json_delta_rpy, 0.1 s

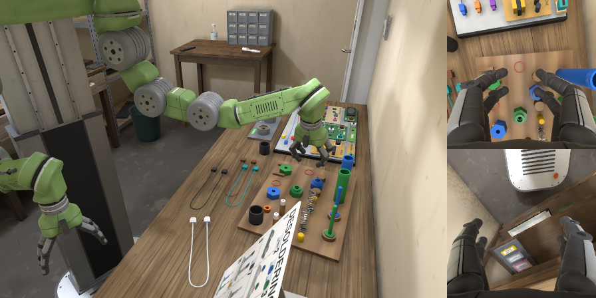R 273 -145 794, 0 0 -100, 9 100 0, 126, tips 18 -74 147, 18 74 147, -18 74 147, -18 -74 147. L 546 534 894, -9 33 -94, 97 24 -1, 46, tips 18 31 147, 18 -31 147, -18 -31 147, -18 31 146. Base. Camera 959 -232 1427, -63 58 -51, 69 72 -3

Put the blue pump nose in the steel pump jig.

{"left": {"position": {"x": 13.2, "y": -3.4, "z": -0.7}, "rotation": {"roll": -0.1, "pitch": 0.0, "yaw": 2.6}}}
